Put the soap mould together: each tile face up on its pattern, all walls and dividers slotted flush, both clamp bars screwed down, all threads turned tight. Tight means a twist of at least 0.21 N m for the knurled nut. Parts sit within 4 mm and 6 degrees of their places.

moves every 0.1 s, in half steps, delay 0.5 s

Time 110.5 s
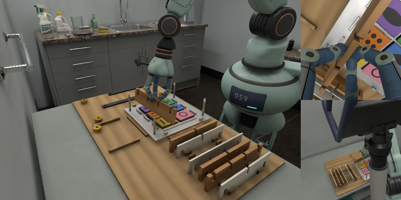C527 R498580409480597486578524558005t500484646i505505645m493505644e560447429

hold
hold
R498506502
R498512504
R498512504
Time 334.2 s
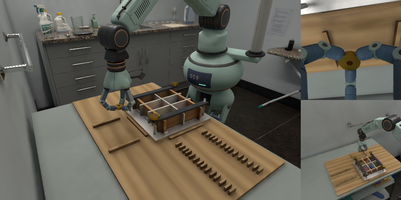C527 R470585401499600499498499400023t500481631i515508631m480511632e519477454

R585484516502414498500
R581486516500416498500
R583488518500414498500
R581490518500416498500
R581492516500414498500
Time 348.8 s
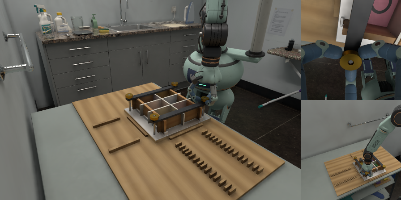C527 R548588415499600499468500595028t500477632i519510633m481511633e556449456

R500500500502388500500
R500498500502392500500
R500500498500390500500
R500500500500390500500
R500500500502390500500
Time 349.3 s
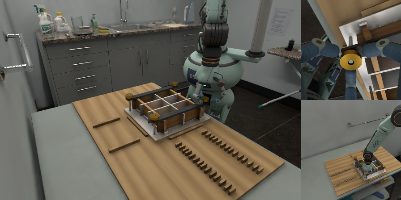C527 R548588415499600499402499520038t500473633i523513633m476513633e556449456

R500500500502388500500
R500500500502388500500
R500500500500390500500
R500500500500390500500
R500500500502390500500
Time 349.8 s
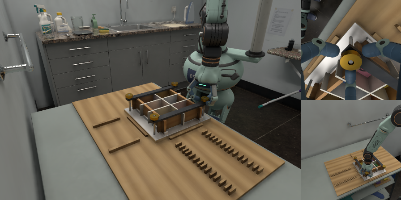C527 R548587415499600499433499426037t500473633i523513633m477513632e556449457

R500498500502390500500
R500500500500390500500
R500500502500390500500
R500500500502390500500
R500500500502388500500
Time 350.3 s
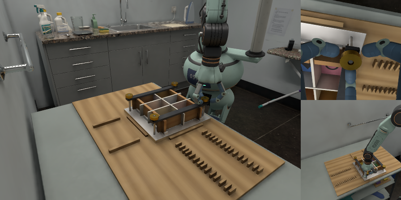C527 R548587415499600499531500405037t500473633i523513633m477513632e556449457

R500500500500390500500
R500500500500390500500
R500498500500390500500
R500500500500390500500
R500500500500390500500
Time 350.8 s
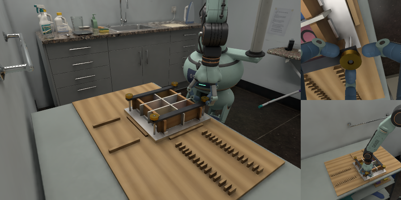C527 R548587415499600500598501479037t500473633i523513633m477513632e556448457

R500500500502398500500
R500500500500436500500
R500500500500478500500
hold
hold
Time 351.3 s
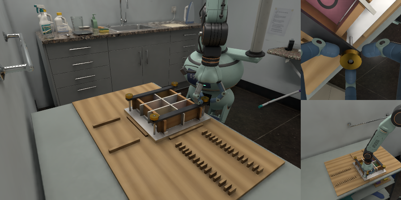C527 R548587415499600499567501574037t500473633i523513633m477513632e556448457

R500500500500502500500t500506500i495498500m504498500
R500500500500506500500
R500500500500510500500m504498500
R500500500500514500500t500503500i496497500m504498500
R500500500500524500500t500498500i496497500m504498500
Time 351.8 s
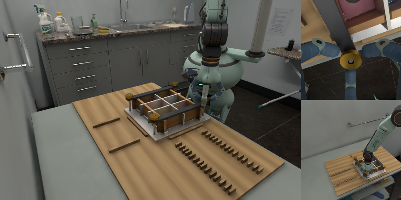C527 R548587415499600500534501594037t500473633i523513633m477513632e556448457

R500500500500538500500i499500500m504498500
R500500500500566500500t500501499i497499499m502499499
R500500500500592500500t500505497i494498496m505497496
R500500500498604500500t500507496i490495494m508495494
R500500500498606500500i490495494
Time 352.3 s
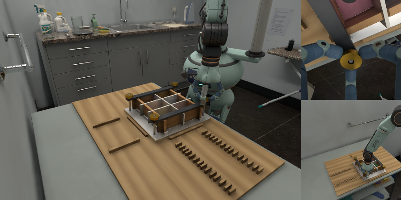C527 R548587415499600500543501591026t500479633i518510633m481511633e556448457

R500500500500608500500
R500500498500606500500t500505498i491497495m508495495
R500498498500608500500
R500498500500608500500
R500500500500608500500
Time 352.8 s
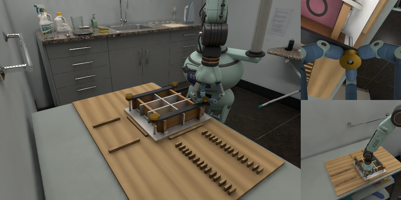C527 R548587415500600499593501536024t500479632i517509632m483510632e556448457

R500500500500604500500
R500500500500606500500
R500500500498608500500
R498500500498608500500
R498500500500608500500
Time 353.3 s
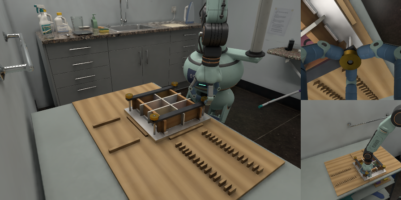C527 R548587415499600500580500440023t500480632i517508632m483511632e556448457

R500500500500606500500
R500500502498604500500
R500500502498606500500
R500500502500608500500
R500500502500608500500
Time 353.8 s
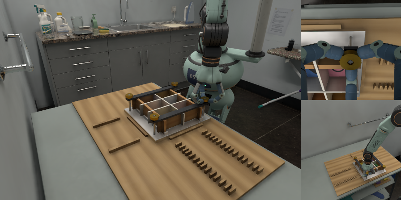C527 R548588415499600499492499400023t500480632i517509632m483511632e556449456

R500500502500606500500
R500500502498606500500
R500500502498608500500i490498495
R500500502500608500500
R502500502500608500500
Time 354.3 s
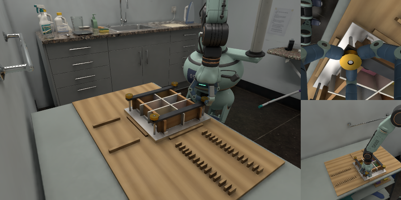C527 R548588415499600500412499453023t500480632i517509632m483511632e556449456

R502500502500608500500
R502500502500606500500
R502500502500606500500
R502500502498598500500
R502500500500562500500
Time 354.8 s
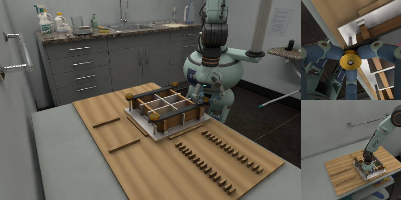C527 R548588415499600500413500550023t500480632i517509632m483511632e556449456

R502500500500524500500
hold
hold
R502500500500494502500t500503498i492498496m506496496
R502500500500484502500t500501499i497499499m502499499
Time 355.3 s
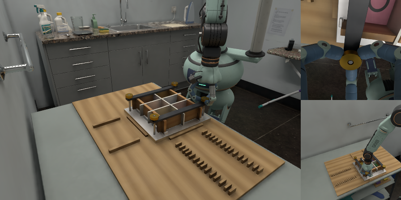C527 R548588415500600499489501599023t500480632i517509632m483511632e556449456

R502500500502448500500t500499500i501500500m499501500
R502500500502410500500t500497500i503501500m497502500
R502500500500390500500t500495501i504502500m496503500
R502500500500388500500t500494501i505503500m495503500
R500498500500392500500t500497500m497501500
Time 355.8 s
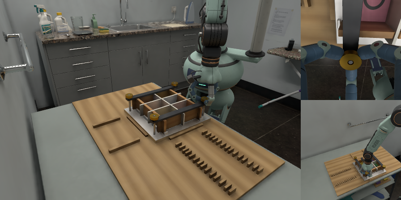C527 R548588415499600499491501600024t500480632i517509632m483510632e556449456

R500500500500392500500t500499500
R500500500502390500500
R500500500502388500500
R500500500500392500500
R500500500500388500500
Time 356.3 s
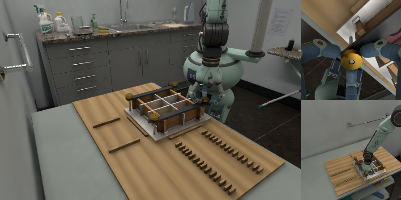C527 R548588415499600499418500557035t500474633i522512633m478514632e556449456

R500500500502390500500
R500500500502388500500
R500500500500390500500
R498498500500392500500
R498498500502390500500
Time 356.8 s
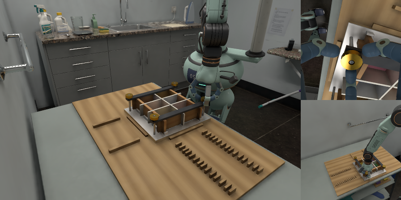C527 R548588415499600499409499459037t500474633i523513633m477513632e556449456

R500500500502388500500
R502500500500390500500
R500500500500388500500
R500500500502390500500
R500500500502392500500
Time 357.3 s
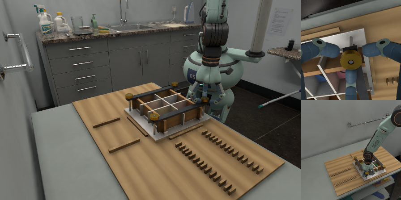C527 R548587415499600499491499400037t500474633i523513633m477513632e556448457

R500500500500392500500
R500500500500390500500
R500500500500390500500
R500500500500390500500
R500500500502390500500
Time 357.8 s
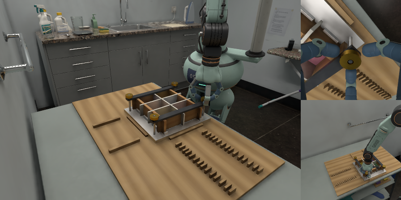C527 R548587415499600500582500442037t500474633i523513633m477513632e556448457

R500500500502388500500
R500500500500392500500
R500500500500396500500
R500500500500436500500
R500500500500478500500
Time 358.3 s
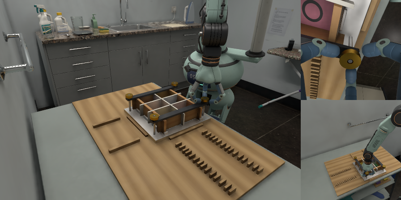C527 R548587415500600499591501541037t500474633i523513633m477513632e556448457

hold
hold
R500500500500504500500t500506500i495498499m504498500
R500500500500506500500
R500500500500510500500i495498500m504498500
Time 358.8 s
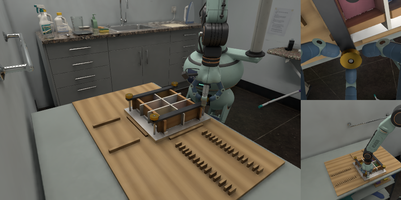C527 R548587415499600500533500594037t500474633i523513633m477513632e556449457

R500500500500514500500t500498500i496498500m504497500
R500500502500524500500i496498500m504497500
R500500502500538500500i501500500m504497500
R500500500498568500500t500501499i498499499m501499499
R500500498498594500500t500505498i494497497m504497497
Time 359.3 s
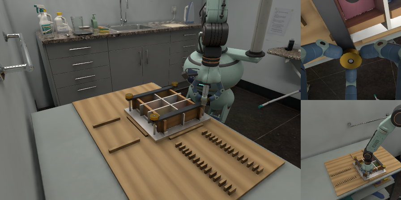C527 R548587415499600500535501594029t500478633i520512632m480512632e556448457

R500500498500604500500t500507496i491495494m507495494
R498500498500606500500t500507497i491495495m508494494
R498500498500606500500i493496495
R498498500500606500500t500505498
R498498500500606500500
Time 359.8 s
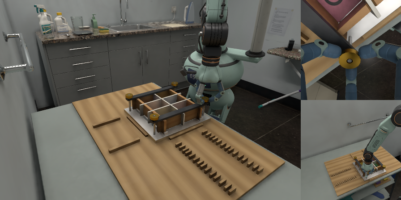C527 R548587415499600499571501570027t500477632i518510633m483510633e556448457

R498500500500606500500
R498500502498606500500
R500498502498608500500
R500498502500606500500
R498500502500606500500
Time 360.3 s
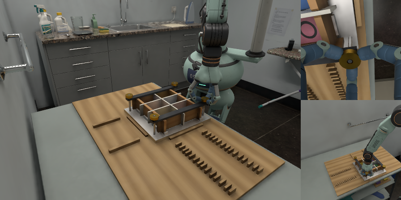C527 R548587415499600500597501477023t500479632i516510632m484511632e556449457

R500500502500606500500
R500498504498608500500
R500500504498604500500
R500500504500606498500
R502498504500606498500
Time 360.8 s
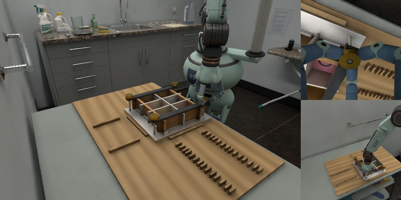C527 R548587415499600500533500406023t500479632i516510632m484511632e556449456

R502500502500608500500
R502500502500608500500
R502498502498606500500
R502500502500606502500
R504500502500606502500
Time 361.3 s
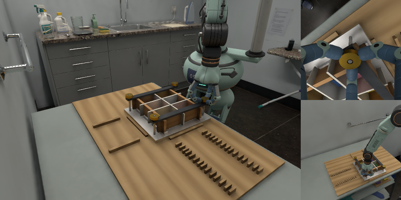C527 R548588415500600500438499422023t500479632i516510631m484511632e556449456

R504498502500606500500
R502498500498606500500
R502500500500604500500
R502500500500604500500m506492495
R502500500500608500500
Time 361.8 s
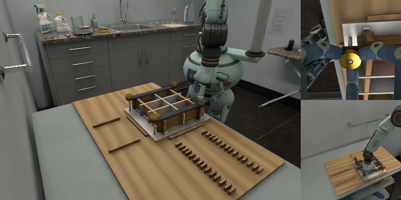C527 R548588415499600500401499512023t500479631i516510631m484511632e556449456

R502498500500600502500
R502498498500562502500
hold
hold
hold
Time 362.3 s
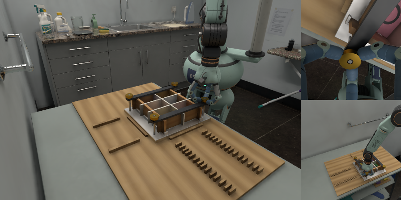C527 R548588415500600500457500590023t500479631i516510631m484511632e556449456

R502500498500496500500t500502499i496498498m503496498
R502500498500486500500t500499500i499500500m501500500
R500498498500450500500t500498500i502501500m498501500
R500500498500414500500t500496500i504502500m496502500
R500500498500400500500t500495500i504501499
R500500500502398500500t500497500m497502500
